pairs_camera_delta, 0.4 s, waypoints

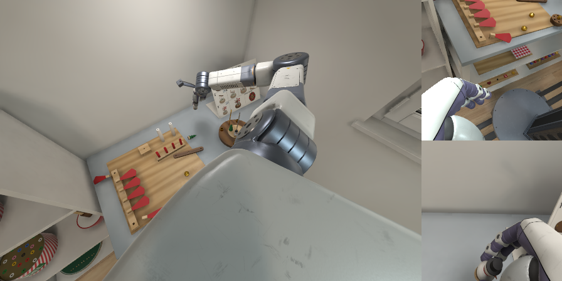R -88 -204 812, -19 63 75, -7 -77 64, 19, tips 15 27 124, 24 62 126, 6 61 126, -10 41 59, -21 41 53. L -262 542 248, 68 42 61, 41 47 -78, 96, tips 15 12 123, 21 -106 124, 4 -106 125, -13 -107 122, -28 -104 102. Base. Head -58 55. Camera 1521, 0 -57 -82

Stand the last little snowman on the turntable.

R: position x=+123 y=-13 z=+7 rotation rx=+0.6 ry=+5.5 rz=+8.0 grip=-15 thumb thumb_x=+1 thumb_y=+7 thumb_z=-2 index index_x=-1 index_y=-4 index_z=-1 middle middle_x=+0 middle_y=-2 middle_z=-1 ring ring_x=+0 ring_y=+0 ring_z=+0 little little_x=+0 little_y=+0 little_z=+0 | L: position x=+0 y=+0 z=+0 | base forward=+0 left=+0 turn_left=+0.0 | head pan=+0.1 tilt=+0.0
